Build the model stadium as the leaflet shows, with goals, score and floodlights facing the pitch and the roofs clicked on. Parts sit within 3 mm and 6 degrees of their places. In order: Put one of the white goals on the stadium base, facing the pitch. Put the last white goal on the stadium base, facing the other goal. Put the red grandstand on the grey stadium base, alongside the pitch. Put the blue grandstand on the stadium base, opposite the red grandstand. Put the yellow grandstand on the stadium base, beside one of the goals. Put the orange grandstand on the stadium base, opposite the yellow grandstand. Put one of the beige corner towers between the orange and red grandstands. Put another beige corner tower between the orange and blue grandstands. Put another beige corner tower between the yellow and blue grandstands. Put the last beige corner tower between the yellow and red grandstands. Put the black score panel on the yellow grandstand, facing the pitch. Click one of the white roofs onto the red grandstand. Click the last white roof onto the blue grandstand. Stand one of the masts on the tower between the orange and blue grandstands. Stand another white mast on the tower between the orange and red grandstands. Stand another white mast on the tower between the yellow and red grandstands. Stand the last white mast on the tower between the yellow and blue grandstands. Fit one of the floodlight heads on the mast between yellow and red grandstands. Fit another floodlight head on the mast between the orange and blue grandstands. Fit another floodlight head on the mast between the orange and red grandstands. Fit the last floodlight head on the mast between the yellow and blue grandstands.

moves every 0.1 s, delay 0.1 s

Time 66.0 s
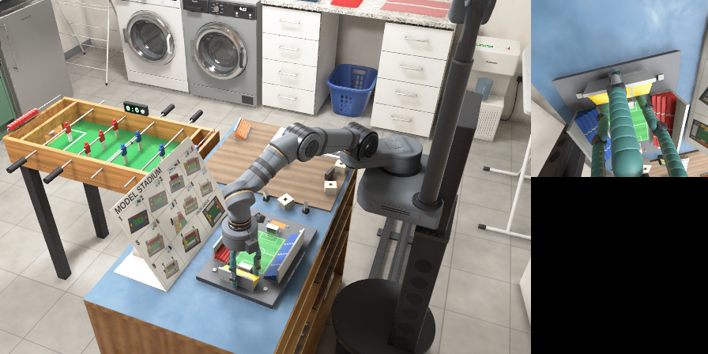C536 R480781515500600500400500492070e523689552

R500504500
hold
hold
R500501500500500500514
R500501500500500500511
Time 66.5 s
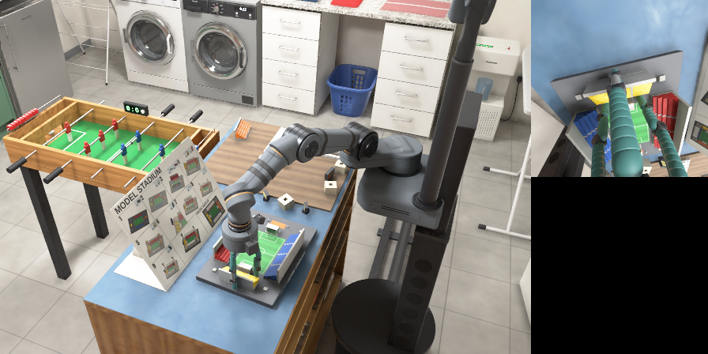C536 R480782515500600500400500492070e522690552

hold
hold
hold
hold
R500494500
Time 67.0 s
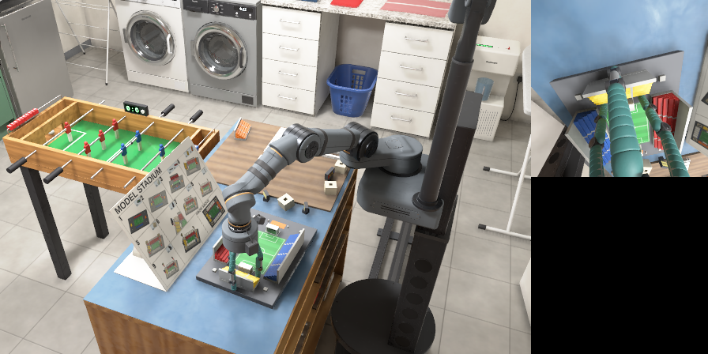C536 R480783515500600500400500492081e522690552

R500487500
R500477500
R500469501
R499467504500501500500
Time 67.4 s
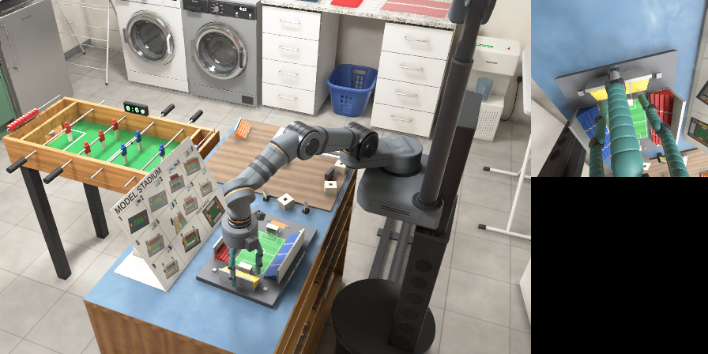C536 R480777515499600500400499492081e523687552

R498470511501503500500
R496479524501506500500
R494489535500509499500
R492497545500511499500
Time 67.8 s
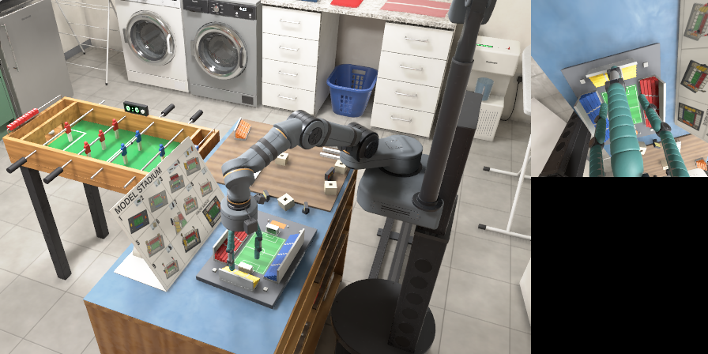C536 R480765518499600500400499495081e525680557

R491501549500512499503
R492502549500513500500
R492503549500513500500
R492504549500512499500
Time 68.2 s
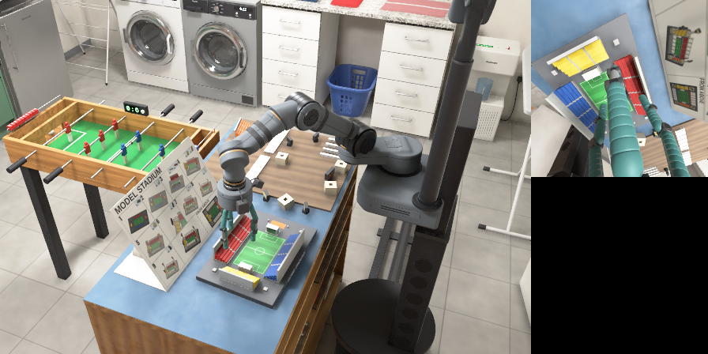C536 R476764540499600500401499514084e524674571

R491505549501512499500
R492505543501511500500
R494504536500509500500
R496503524500506500500
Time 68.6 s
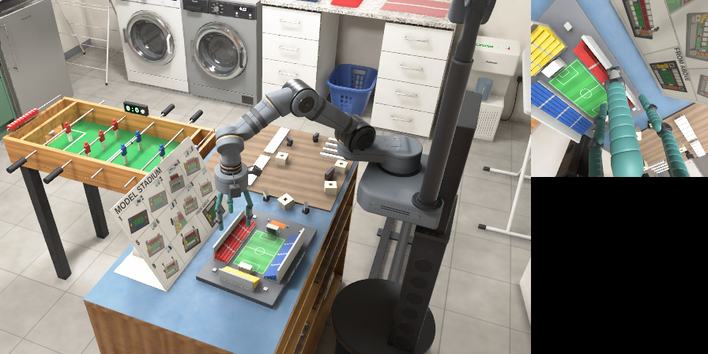C536 R472766560500600500405500532084e522671584

R497502514501503500500
R499501505501501500500
hold
R500500500
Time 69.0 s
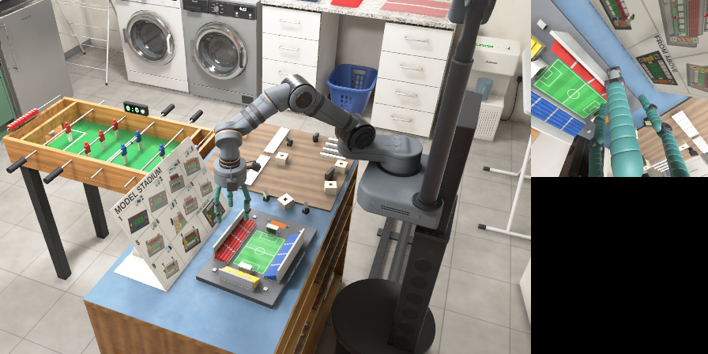C536 R471767568500600500407500537084e522670588

R500500500500500500500
hold
B500493500
B501482500
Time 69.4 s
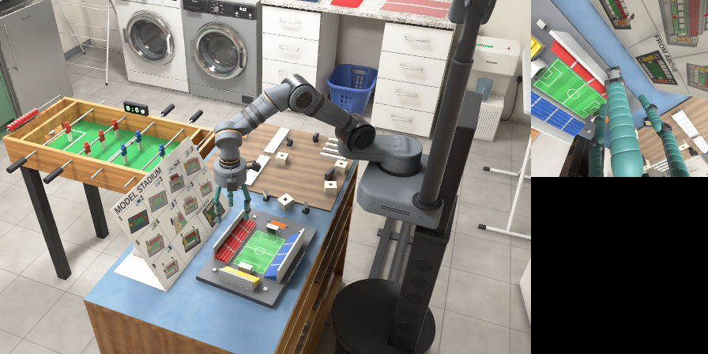C536 R471767568500600500407500537084e522670588

B501468500
B501456500
B502447501
B502441501
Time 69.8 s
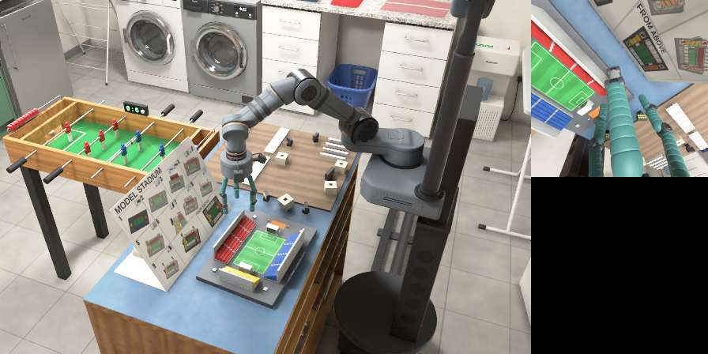C536 R477767581500600500407500537084e526671599

B502437501
B502436500
B501439500
B501444501
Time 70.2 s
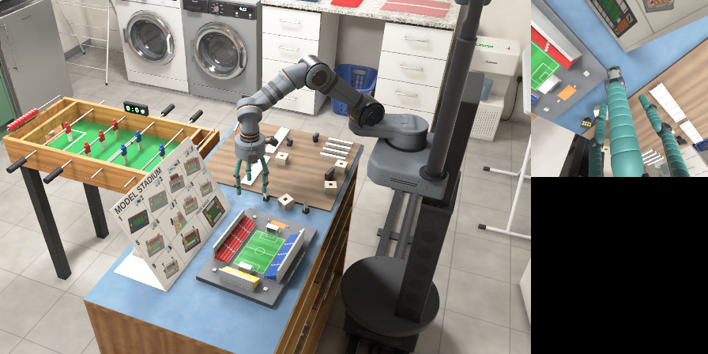C536 R487767607500600500407500537084e536670624

B502453501
B502463500
B500475500
B500488500
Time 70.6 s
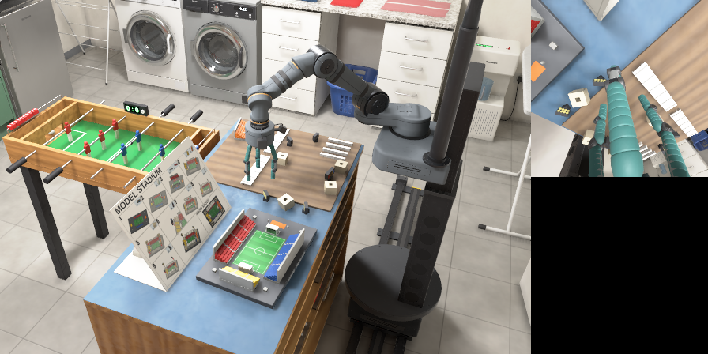C536 R494767624500600500407500537084e544670644

hold
hold
hold
hold
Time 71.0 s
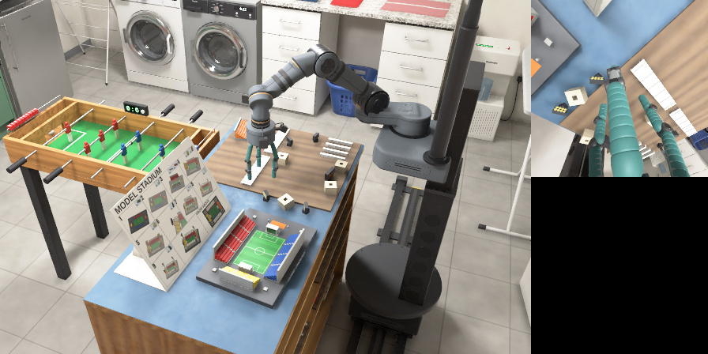C536 R494768625500600500407500537084e545670646

hold
hold
hold
hold
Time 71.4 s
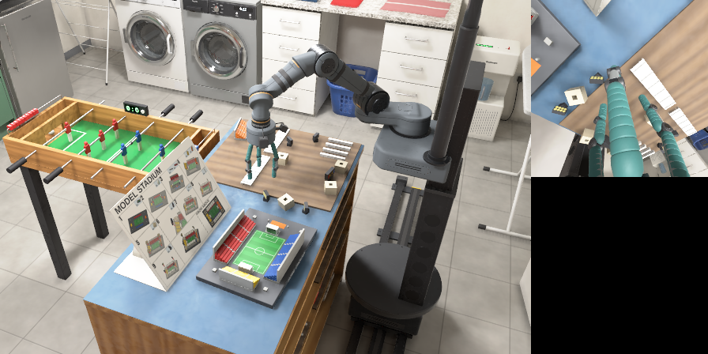C536 R494767625500600500407500537084e545670646

R499500508500502500500
R497500517500504500500
R494500531500508500500
R493500542500511500500
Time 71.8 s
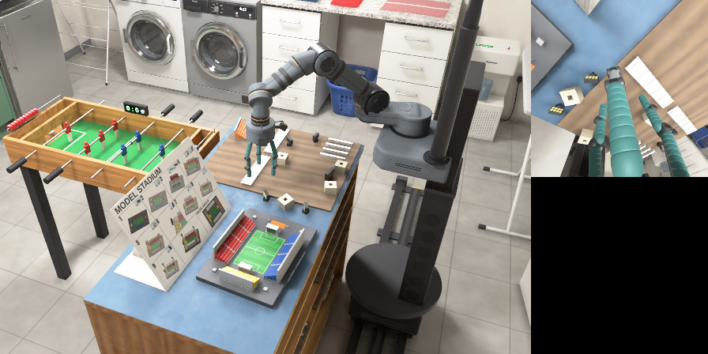C536 R494767630500600500409500541084e545670648

R491500548500512500500
R490499550500512500500
R490499551500513500500
R491500551500513500500
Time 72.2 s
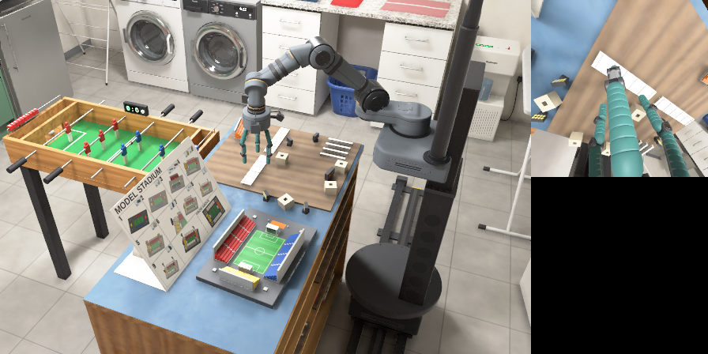C536 R490767651500600500418500557084e543670660

R491500552500513500500
R491500552500513500500
R490500551500513500500
R491500551500513500500
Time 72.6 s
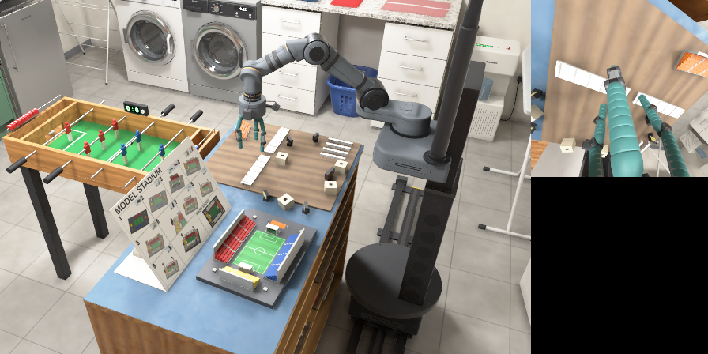C536 R486767673500600500430500572084e542671673

R490500551501513500500
R490499551501513500500
R490500551500513500500
R491500552500513501500
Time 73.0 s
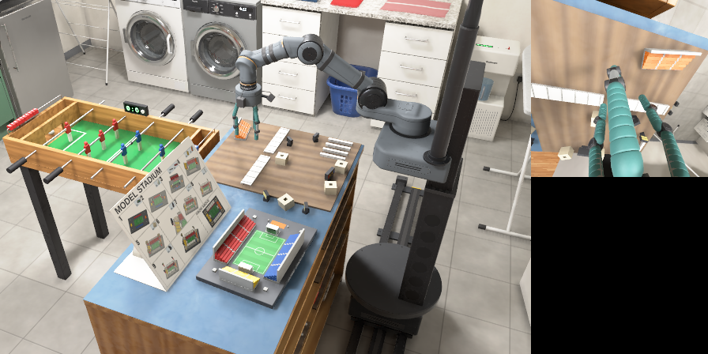C536 R482767695501600500446500584084e539677685

R490500552501512501500
R490500548501512501500
R492504539500510500500
R493506531500507500500
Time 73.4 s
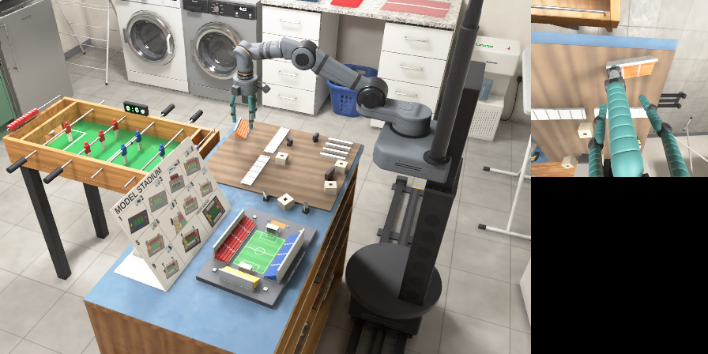C536 R479767717500600500462500593084e535687697

R495507518501504500500
R497507507501502500500
hold
R499501501
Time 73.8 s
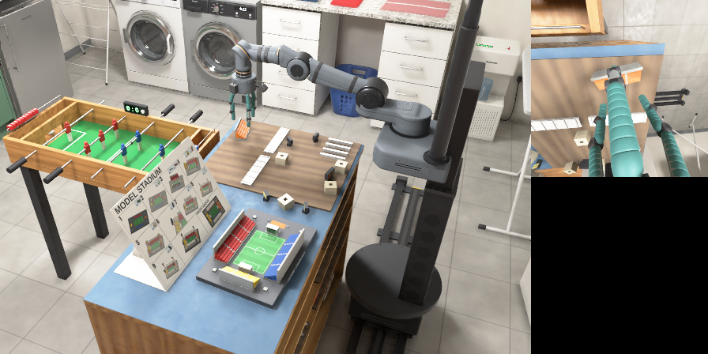C536 R478770724500600500468500595084e532701702

hold
hold
hold
R500503499
R500507499500500501500
